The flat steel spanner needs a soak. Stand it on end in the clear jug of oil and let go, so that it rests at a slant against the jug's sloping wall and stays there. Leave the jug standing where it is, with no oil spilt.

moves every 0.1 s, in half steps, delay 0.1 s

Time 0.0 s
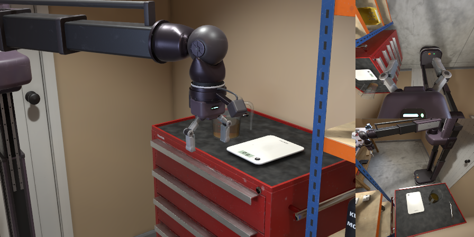C519 R514585459499600501416500445070e493536472

hold
R500500514500498500500
R498500537499496499500
R499500565498494496500
R504498589496490493496
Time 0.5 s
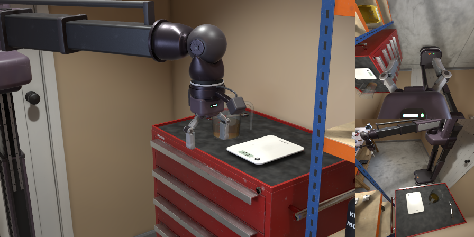C519 R514585467501600500418501443070e492536479

R510498603493488490500
R516498606491486486497
R522496603492486482500
R526494604491486480500
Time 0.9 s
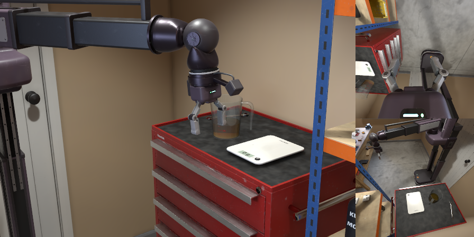C519 R518584492513599494425506434064e489536503

R526492601491486480500
R524492603492486479497
R522492605495486482500
R517492604495486485500
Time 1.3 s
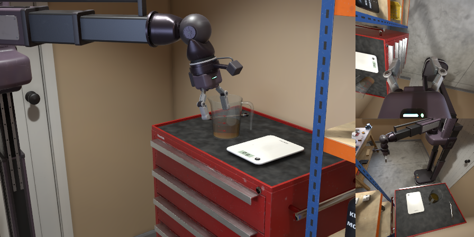C519 R522583512526596490433511427061e486536525

R513494603497484489500
R508496606498484493496
R502498606500486497500
R500500605500486500500
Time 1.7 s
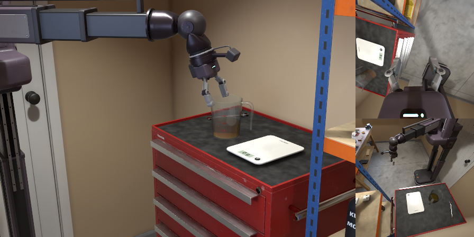C519 R524582539533594492443513419057e484536545

R500500605501484501500
R499500606503484500497
R500500605501484499500
R502500606500484500500
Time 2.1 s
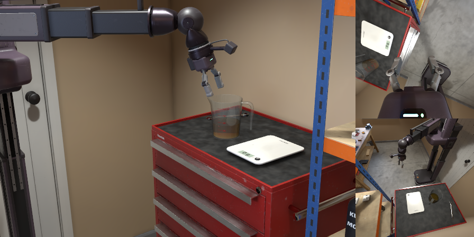C519 R524582562534594496454513412054e483536564

R503500607501484501500
R505500606501484501497
R506500605500484500500
R506500605501486499500
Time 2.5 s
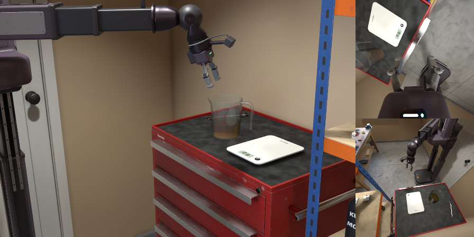C519 R525582586533594500464512407051e484536582

R506500607501486499500
R506500607501484501497
R508500606501484501500
R509500604501484501500
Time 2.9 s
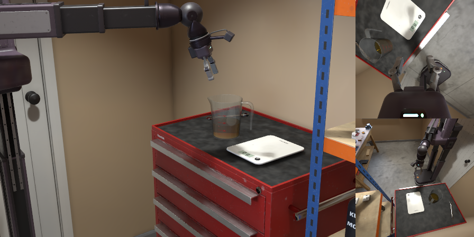C519 R526582607533594504474513404048e485536601

R508500606499484501500
R508500606497484503496
R508500606497486503500
R509500604497486503500
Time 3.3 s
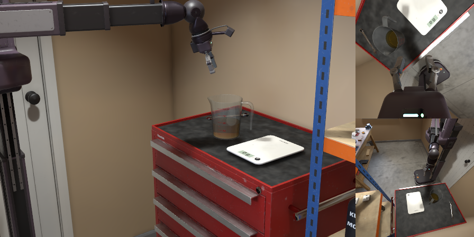C519 R528582630531595505485510402044e489536621

R512502604496486502500
R515500604496486499497
R515500607496486499500
R515500604496486499500
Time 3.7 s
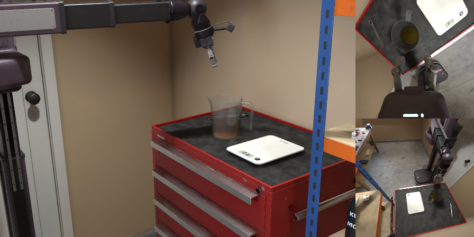C519 R531582656530595505496506400041e493536642

R516500603496488499500
R517498604496488496496
R519498606496488496500
R516498606496488496500
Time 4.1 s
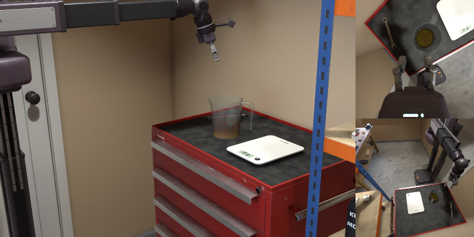C519 R535582679532595504506502400037e497536663

R515498604497488497500
R513498603497490497500
R510498594499490499497
R505498582500492497500
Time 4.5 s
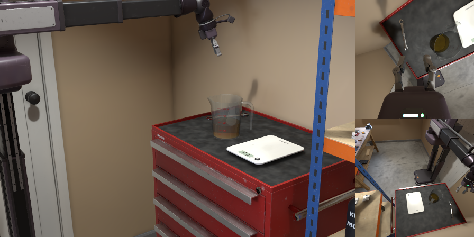C519 R537582701533594504514500401034e500536683

R502498562501494499500
R501500545500496500500
R501500525500496500500
hold
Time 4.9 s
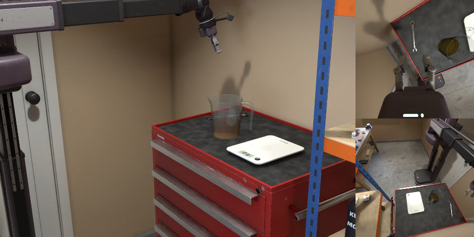C519 R537582710534594505517500401034e501536693

R499500501
hold
hold
R501502499
R501510499e500510500
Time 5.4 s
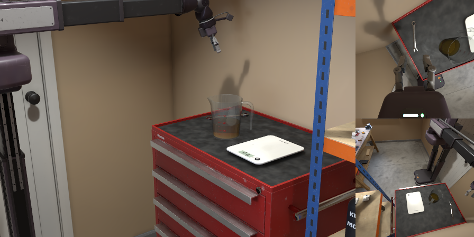C519 R537582710534594506517500401034e501536693

R500518500e500520500
R500528500e500528500
R500536500e500536500
R500544500e503540500
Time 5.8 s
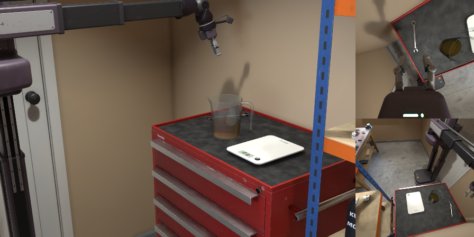C519 R537588710534594506517500401034e500542693

R500552500e504544501
R500556500e506544500
R501556499e504542501
R501556499e503544500
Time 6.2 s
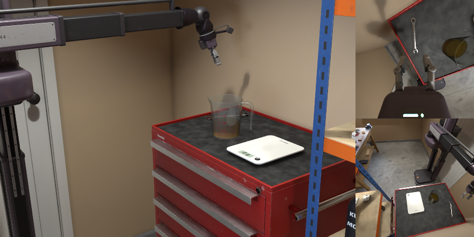C519 R537597710532594505517500401034e501552693

R500554500e500542500
R500554500e500542500
R499554499e500544500
R499552499e500544500
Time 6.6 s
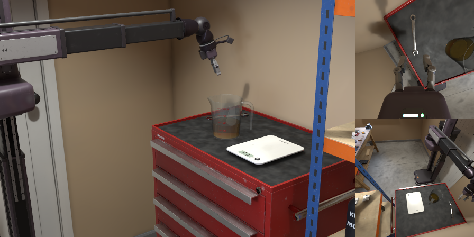C519 R537607710532594505517500401034e501562693

R500556500e503544500
R500556500e504544501
R501556499e503542500
R501554499e503544500
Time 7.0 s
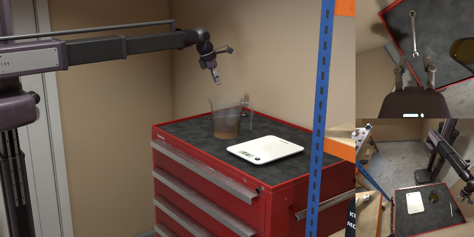C519 R537617710532594505517500401034e501572693

R500554500e500542500
R500556500e501542501
R500554500e500544500
R500556500e501542501
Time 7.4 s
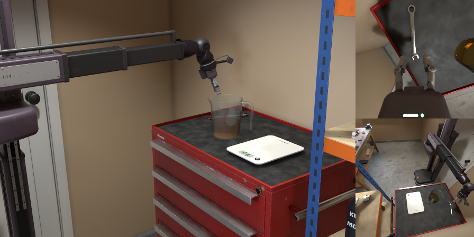C519 R537628710532594505517500401034e501582693

R500554500e500544500
R500552500e500542500
R500554500e500544500
R500552500e500542500
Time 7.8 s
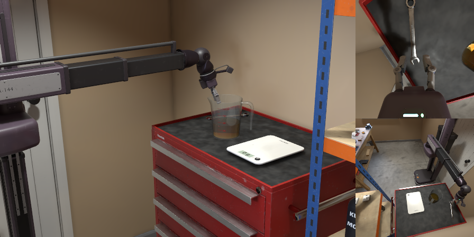C519 R537638710533594505517500401034e501592693

R500546500e499542499
R499538499e496540499
R499524499e499526499
R501510499e500510500
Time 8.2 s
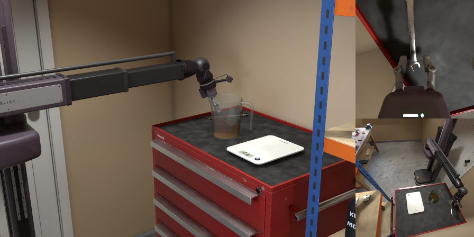C519 R537646710534594506517500401034e500600693

hold
hold
hold
R503500506
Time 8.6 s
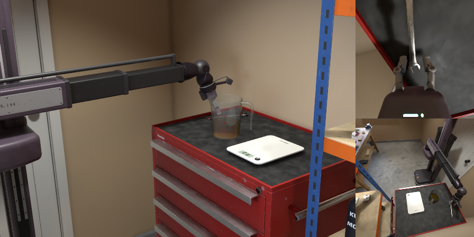C519 R537646710534594506517500401034e501600693

R505500510
R504500507
hold
hold
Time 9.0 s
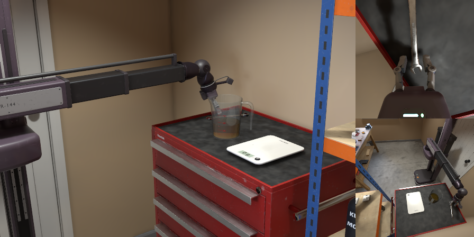C519 R538646711534594506517500401034e501600694

hold
R500500500
hold
R500502500
R500504500
R500506500
R500506500
R500508500
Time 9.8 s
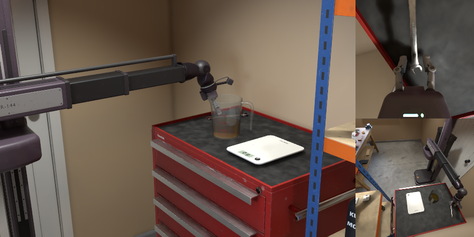C519 R538647711534594506517500401034e501602694

R500508500
R500508500
R500508500
R501510499
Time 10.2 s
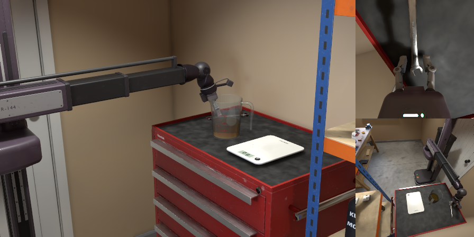C519 R538649711534594506517500401034e501604694

R501510499
R500510500
R499508499
R499508499
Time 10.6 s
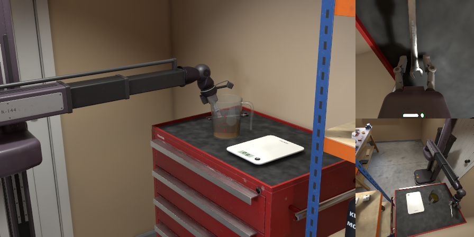C519 R538652711534594506517500401034e501606694

R500508500
R500500500e500500500
hold
hold
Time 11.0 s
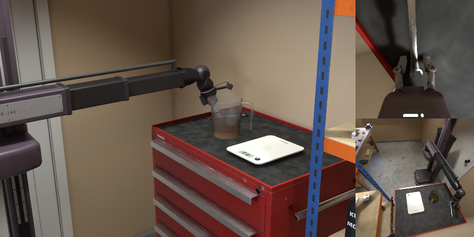C519 R538652711534594506517500401034e501606694

hold
hold
R500498500500500497484
R500498500500500497490
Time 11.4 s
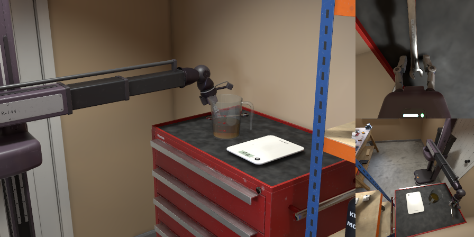C519 R538652711535594506517500401033e501606694

R500498500500500497467
hold
R501500499500500500500
hold
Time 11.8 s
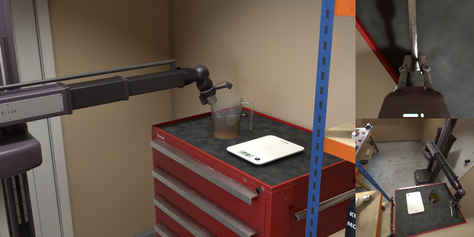C519 R538652711536593506517500401016e500606694

hold
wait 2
R501498499
R501492499e501492499
R500480500e500482500
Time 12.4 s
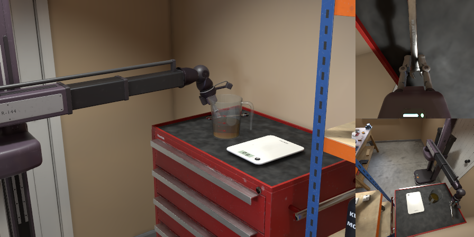C519 R538651711535593506517500401016e501605694

R500470500e500472500
R500462500e500464500
R500454500e497460500
R500446500e496456499
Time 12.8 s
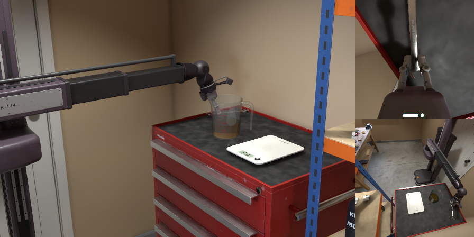C519 R538645711535593506517500401016e500598694

R499442499e493456499
R500442500e496456499
R500446500e499458499
R500444500e499458499
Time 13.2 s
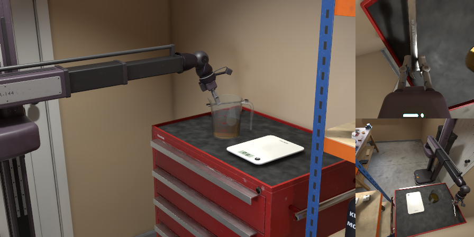C519 R538634711537593506517500401016e500588694

R499444499e499456499
R499444499e499456499
R501444499e500456500
R501444499e500456500
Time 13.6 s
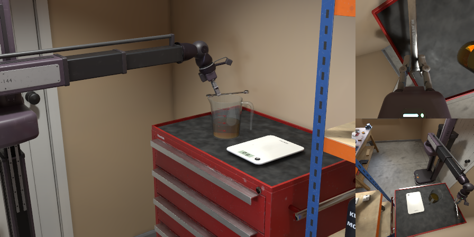C519 R538624711537593506517500401016e500578694

R500446500e500456500
R500446500e500458500
R500444500e499456499
R500444500e499456499
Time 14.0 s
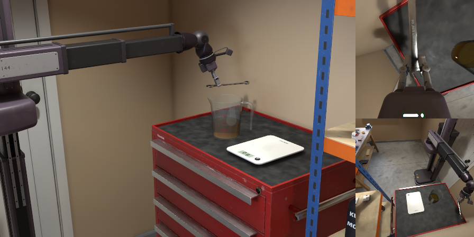C519 R538613711537593506517500401016e500568694

R499444499e499458499
R500446500e499456499
R500444500e500458500
R501446499e499456499
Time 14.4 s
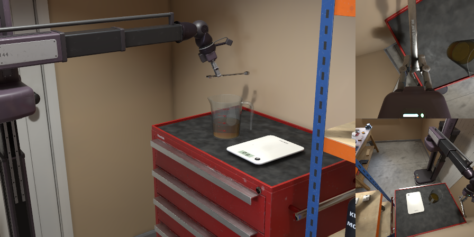C519 R538604711537593506517500401016e500558694

R500444497e499456499
R500448500e500458500
R500454500e503458500
R500464500e504462501
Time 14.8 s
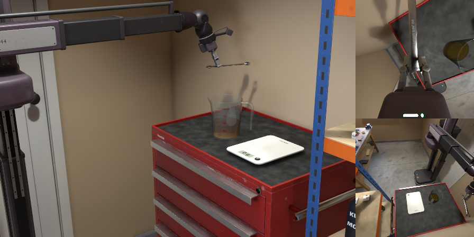C519 R538593711536593506517500401016e500548694

R500476500e503478500
hold
hold
hold
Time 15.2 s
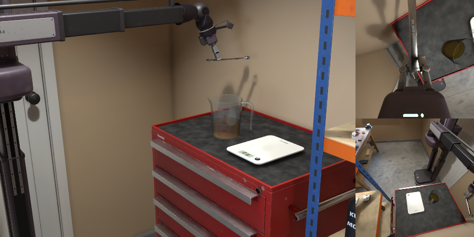C519 R538590711535593506517500401016e501545694

hold
R497500489500506503500
R495504479500514508500
R493506469499522513500
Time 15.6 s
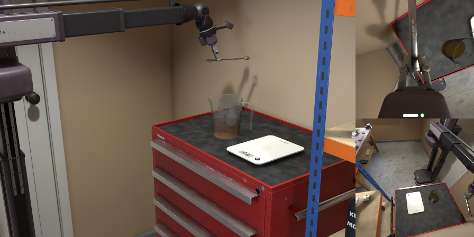C519 R537591709533594504512500401016e501545693

R492508465499528518500
R490508461501532520500
R490506461501532520500
R490506464501530520500
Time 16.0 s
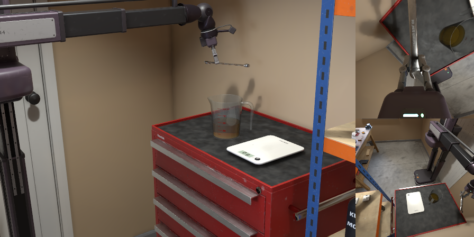C519 R536592702522598499492500400016e505545688

R489504468503530520500
R488504469505532518500
R488502469505532518500
R491502472508530518500
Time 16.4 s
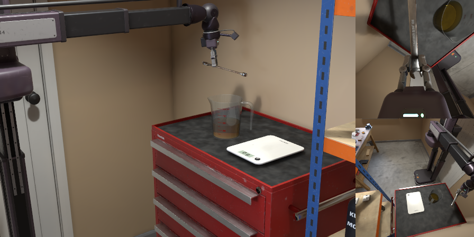C519 R533593695507600498468500405016e509545682

R491500475509530517500
R492498476509530517500
R492498476509530517500
R494496478510532515500
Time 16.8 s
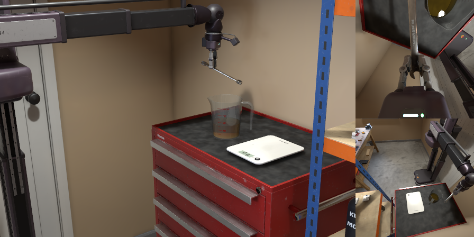C519 R531593690493600504447500415016e513545674

R495496479512532514500
R497494480513530515500
R497492483515530514500
R499492483515530514500
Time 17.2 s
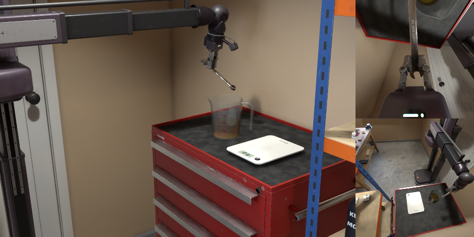C519 R530592685484597518426500432016e516545665

R501490484514532511500
R504490484516532509500
R505488483516530509500
R507486484517530511500
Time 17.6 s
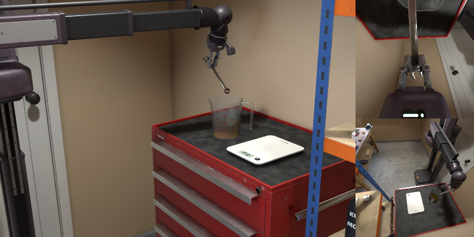C519 R531590681482593533412500452016e517545655

R507486484517532508500
R509484484519532506500
R512484484520530505500
R514482483519530504500
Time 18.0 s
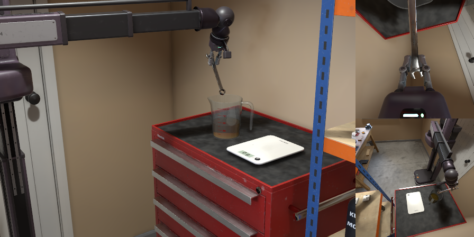C519 R532587679486587548404500471016e516545645

R514482483519530504500
R516480483520532502500
R518480481518532501500
R519478480518530501500
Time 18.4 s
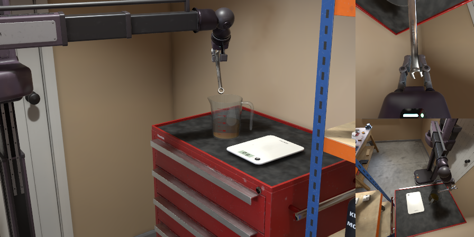C519 R536583674499578563400500498016e514545636

R522478480518530498500
R523476475520532497500
R522476477520530497500
R521478478517526497500
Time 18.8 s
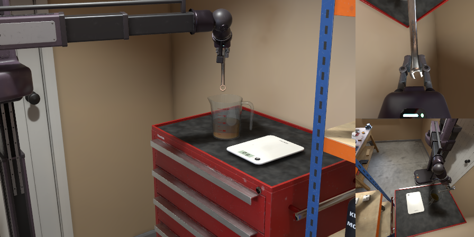C519 R541578670515568572402500521016e510545627

R519482480513522495500
R514486485510518495500
R508490488507512498500
R504494493504506498500
